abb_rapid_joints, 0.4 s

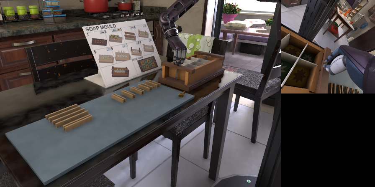R joints 4 99 -41 95 -44 68 56, 263 -409 875, 0 1 -100, -22 98 1, 2, tips 14 34 102, 16 44 105, 4 51 104, -10 45 102, -23 46 92. Torso joints 672. Base. Camera 719 471 1166, -27 -87 -42, -96 30 -1
MoveAbsJ [3.6,98.5,-41.4,95.4,-43.9,67.5,56.2], vmax, fine, tool0;
g_MoveTo 1.7;
Set_thumb [13.6,33.5,101.7];
Set_index [16.0,44.4,104.5];
Set_middle [3.7,51.3,104.4];
Set_ring [-10.2,45.1,101.7];
Set_little [-23.5,45.9,91.8];
Set_torso [672.1];
Set_base [0.0,0.0,0.0];

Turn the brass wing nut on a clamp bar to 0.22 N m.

MoveAbsJ [8.4,106.4,-57.1,102.9,-24.3,44.7,62.2], vmax, fine, tool0;
g_MoveTo 0.0;
Set_thumb [15.7,54.6,90.9];
Set_index [16.0,26.4,96.5];
Set_middle [3.7,42.8,101.4];
Set_ring [-9.9,42.1,100.3];
Set_little [-23.4,44.1,91.8];
Set_torso [673.1];
Set_base [0.0,-0.1,0.0];
